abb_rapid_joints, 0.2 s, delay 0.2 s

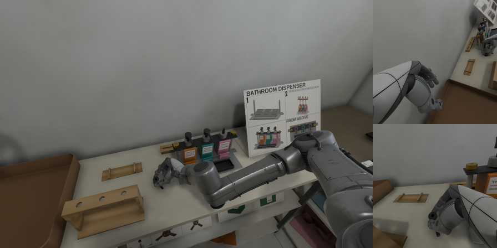R joints 50 52 -91 124 -11 -49 144, 519 -14 13, 6 71 -71, 100 -9 0, 9, tips 15 31 134, 17 64 135, 7 47 75, -11 44 66. L joints 107 105 -93 119 112 -56 -1, 546 415 328, 0 0 -100, -83 56 0, 40, tips 14 -23 134, 26 -79 135, 7 -79 135, -11 -43 71. Torso joints 694. Base. Head -16 39. Camera 137 -23 580, 75 -22 -63, -28 -96 0
T_ROB_R: MoveAbsJ [49.8,52.2,-91.4,124.4,-11.3,-48.7,144.1], vmax, fine, tool0;
T_ROB_R: g_MoveTo 8.7;
T_ROB_R: Set_thumb [15.3,31.0,134.0];
T_ROB_R: Set_index [17.3,64.3,135.1];
T_ROB_R: Set_middle [7.3,47.4,74.8];
T_ROB_R: Set_ring [-10.7,43.5,66.1];
T_ROB_L: MoveAbsJ [107.1,104.9,-93.2,119.0,112.1,-55.5,-0.6], vmax, fine, tool0;
T_ROB_L: g_MoveTo 40.1;
T_ROB_L: Set_thumb [14.0,-22.6,134.3];
T_ROB_L: Set_index [26.0,-78.8,135.1];
T_ROB_L: Set_middle [6.9,-79.1,135.5];
T_ROB_L: Set_ring [-10.8,-43.4,71.4];
Set_torso [693.9];
Set_base [0.0,0.0,0.0];
Set_head [-16.2,38.5];

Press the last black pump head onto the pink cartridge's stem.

T_ROB_R: MoveAbsJ [50.7,52.9,-91.1,126.0,-9.9,-49.6,143.6], vmax, fine, tool0;
T_ROB_R: g_MoveTo 0.0;
T_ROB_R: Set_thumb [16.1,44.1,130.7];
T_ROB_R: Set_index [19.0,52.6,131.1];
T_ROB_R: Set_middle [7.3,47.4,70.8];
T_ROB_R: Set_ring [-10.7,44.5,63.1];
T_ROB_L: g_MoveTo 40.7;
T_ROB_L: Set_thumb [13.8,-22.6,134.3];
T_ROB_L: Set_middle [7.1,-78.5,135.5];
T_ROB_L: Set_ring [-10.7,-43.2,70.7];
Set_base [0.0,0.1,0.0];
